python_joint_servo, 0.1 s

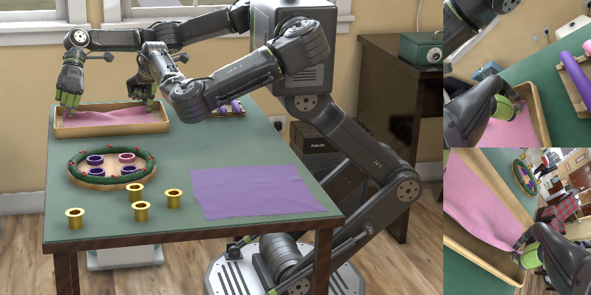R joints 67 25 -53 53 89 -74 -80, 629 -156 27, 25 0 -97, -3 100 0, 0, tips 15 38 123, 17 54 123, 7 44 65, -10 42 58, -22 41 52. L joints 65 3 -76 91 59 -64 8, 404 -172 27, 1 -1 -100, -27 96 -1, 0, tips 15 -39 123, 16 -56 124, 6 -44 65, -10 -42 58, -22 -41 53. Torso joints 306. Base. Camera 595 1856 720, -19 -91 -38, -98 20 1
right.servo_j([1.163, 0.441, -0.926, 0.932, 1.560, -1.292, -1.392])
right.gripper.move(0.000)
right.move_thumb(0.015, 0.038, 0.123)
right.move_index(0.017, 0.054, 0.123)
right.move_middle(0.007, 0.044, 0.065)
right.move_ring(-0.010, 0.042, 0.058)
right.move_little(-0.022, 0.041, 0.052)
left.servo_j([1.129, 0.060, -1.330, 1.595, 1.027, -1.125, 0.148])
left.gripper.move(0.000)
left.move_thumb(0.015, -0.039, 0.123)
left.move_index(0.016, -0.056, 0.124)
left.move_middle(0.006, -0.044, 0.065)
left.move_ring(-0.010, -0.042, 0.058)
left.move_little(-0.022, -0.041, 0.053)
torso.move(0.306)
base.move(0.000, 0.000, 0.000)

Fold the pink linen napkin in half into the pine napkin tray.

right.servo_j([1.163, 0.441, -0.927, 0.934, 1.560, -1.292, -1.390])
right.gripper.move(0.011)
right.move_thumb(0.015, 0.028, 0.125)
right.move_index(0.016, 0.066, 0.125)
right.move_middle(0.007, 0.043, 0.073)
right.move_ring(-0.010, 0.041, 0.063)
right.move_little(-0.021, 0.039, 0.059)
left.servo_j([1.129, 0.061, -1.329, 1.596, 1.026, -1.125, 0.149])
left.gripper.move(0.012)
left.move_thumb(0.014, -0.027, 0.124)
left.move_index(0.014, -0.067, 0.125)
left.move_middle(0.006, -0.043, 0.073)
left.move_ring(-0.010, -0.041, 0.064)
left.move_little(-0.021, -0.040, 0.056)
